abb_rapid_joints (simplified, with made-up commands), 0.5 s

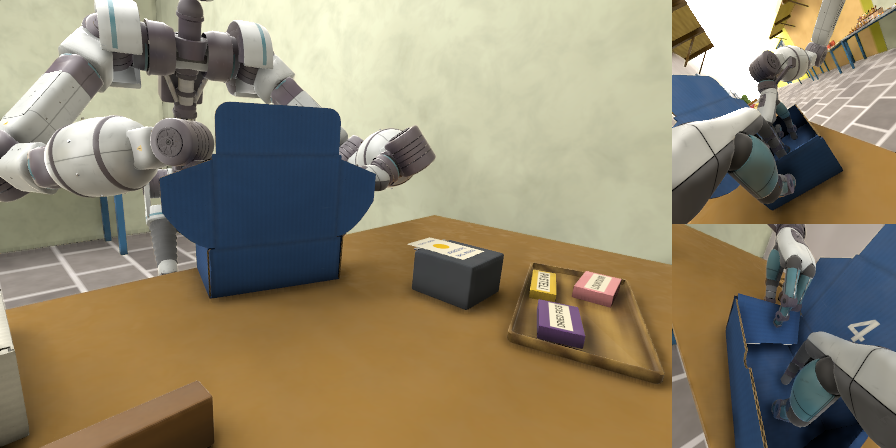R joints 63 32 -49 100 47 -64 4, 729 -43 24, 1 0 -100, 72 69 1, 16, tips 21 32 154, 23 83 155, 9 55 93. L joints 66 29 -35 77 98 -81 -73, 745 101 72, -3 -35 -94, 9 93 -35, 14, tips 22 -35 152, 23 -85 154, 9 -54 85. Torso joints 467. Base. Camera 1387 -275 276, -82 52 -24, 53 85 4
T_ROB_R: MoveAbsJ [63.0,32.0,-49.1,99.6,46.8,-64.3,3.7], v10, fine, tool0;
T_ROB_R: g_MoveTo 16.2;
T_ROB_R: Set_thumb [21.4,32.5,153.5];
T_ROB_R: Set_index [22.6,83.3,155.2];
T_ROB_R: Set_middle [9.0,54.9,93.2];
T_ROB_L: MoveAbsJ [65.6,29.3,-34.9,76.8,98.3,-81.1,-72.6], v10, fine, tool0;
T_ROB_L: g_MoveTo 14.5;
T_ROB_L: Set_thumb [21.8,-34.6,152.4];
T_ROB_L: Set_index [22.6,-84.6,154.3];
T_ROB_L: Set_middle [8.8,-54.4,84.9];
Set_torso [466.7];
Set_base [0.0,0.0,0.0];

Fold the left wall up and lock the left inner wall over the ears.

T_ROB_R: MoveAbsJ [62.8,31.9,-49.3,99.0,46.8,-63.9,3.3], v20, fine, tool0;
T_ROB_R: g_MoveTo 16.8;
T_ROB_R: Set_thumb [21.4,30.5,154.0];
T_ROB_R: Set_index [23.0,81.8,154.0];
T_ROB_R: Set_middle [8.9,54.9,93.3];
T_ROB_L: MoveAbsJ [66.1,29.1,-35.5,76.2,97.4,-81.2,-72.3], v20, fine, tool0;
T_ROB_L: g_MoveTo 5.7;
T_ROB_L: Set_thumb [22.0,-40.4,151.4];
T_ROB_L: Set_index [23.8,-76.8,153.4];
T_ROB_L: Set_middle [8.8,-54.3,85.0];
Set_torso [465.8];
